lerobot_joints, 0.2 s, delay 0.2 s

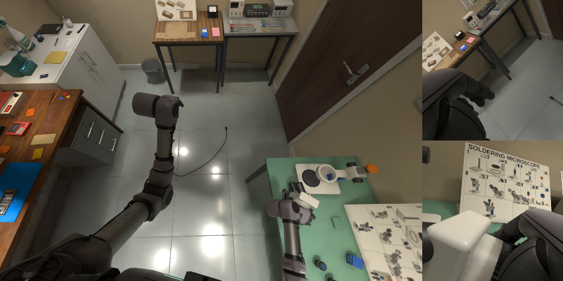R joints -14 14 95 132 82 -55, 326 -450 65, 33 -41 -85, -31 -90 31, 82, tips 19 -2 125, 25 95 127, 5 94 126, -15 92 124, -41 106 101. L joints 26 -2 108 -2 -96 -1, 565 262 351, 0 0 -100, -100 0 0, 96, tips 15 12 123, 26 -105 124, 5 -106 125, -16 -106 122, -40 -102 103. Torso joints 612. Base. Head 13 65. Camera 218 14 922, 40 9 -91, 23 -97 0
{"right_j1.pos": -13.9, "right_j2.pos": 13.7, "right_j3.pos": 95.4, "right_j4.pos": 132.0, "right_j5.pos": 82.4, "right_j6.pos": -55.2, "right_grip.pos": 86, "right_thumb_x.pos": 19.2, "right_thumb_y.pos": -2.4, "right_thumb_z.pos": 124.8, "right_index_x.pos": 24.9, "right_index_y.pos": 95.1, "right_index_z.pos": 127.3, "right_middle_x.pos": 5.0, "right_middle_y.pos": 94.5, "right_middle_z.pos": 126.4, "right_ring_x.pos": -14.8, "right_ring_y.pos": 92.3, "right_ring_z.pos": 123.5, "right_little_x.pos": -40.5, "right_little_y.pos": 105.7, "right_little_z.pos": 100.8, "left_j1.pos": 25.6, "left_j2.pos": -1.8, "left_j3.pos": 107.8, "left_j4.pos": -1.7, "left_j5.pos": -96.3, "left_j6.pos": -0.5, "left_grip.pos": 100, "left_thumb_x.pos": 15.0, "left_thumb_y.pos": 12.0, "left_thumb_z.pos": 123.1, "left_index_x.pos": 25.9, "left_index_y.pos": -105.4, "left_index_z.pos": 124.4, "left_middle_x.pos": 5.0, "left_middle_y.pos": -106.2, "left_middle_z.pos": 125.3, "left_ring_x.pos": -16.1, "left_ring_y.pos": -106.3, "left_ring_z.pos": 121.7, "left_little_x.pos": -39.7, "left_little_y.pos": -102.0, "left_little_z.pos": 103.2, "t1.pos": 611.5, "forward.pos": 0.0, "left.pos": 0.0, "turn_left.pos": 0.0, "pan.pos": 13.0, "tilt.pos": 65.5}

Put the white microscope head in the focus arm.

{"right_j1.pos": -17.9, "right_j2.pos": 13.2, "right_j3.pos": 97.4, "right_j4.pos": 127.9, "right_j5.pos": 77.7, "right_j6.pos": -44.4, "right_grip.pos": 70, "right_thumb_x.pos": 20.9, "right_thumb_y.pos": 34.7, "right_thumb_z.pos": 123.0, "right_index_x.pos": 23.2, "right_index_y.pos": 83.9, "right_index_z.pos": 128.5, "right_middle_x.pos": 5.0, "right_middle_y.pos": 81.7, "right_middle_z.pos": 125.5, "right_ring_x.pos": -14.0, "right_ring_y.pos": 79.9, "right_ring_z.pos": 123.6, "right_little_x.pos": -41.1, "right_little_y.pos": 107.6, "right_little_z.pos": 99.2, "left_j1.pos": 25.6, "left_j2.pos": -1.9, "left_j3.pos": 107.7, "left_j4.pos": -1.8, "left_j5.pos": -96.2, "left_j6.pos": -0.6, "left_grip.pos": 100, "left_thumb_x.pos": 15.0, "left_thumb_y.pos": 12.0, "left_thumb_z.pos": 123.1, "left_index_x.pos": 25.9, "left_index_y.pos": -105.4, "left_index_z.pos": 124.4, "left_middle_x.pos": 5.0, "left_middle_y.pos": -106.2, "left_middle_z.pos": 125.3, "left_ring_x.pos": -16.1, "left_ring_y.pos": -106.3, "left_ring_z.pos": 121.7, "left_little_x.pos": -39.7, "left_little_y.pos": -102.0, "left_little_z.pos": 103.2, "t1.pos": 611.9, "forward.pos": 0.2, "left.pos": 0.0, "turn_left.pos": 0.0, "pan.pos": 13.0, "tilt.pos": 65.5}
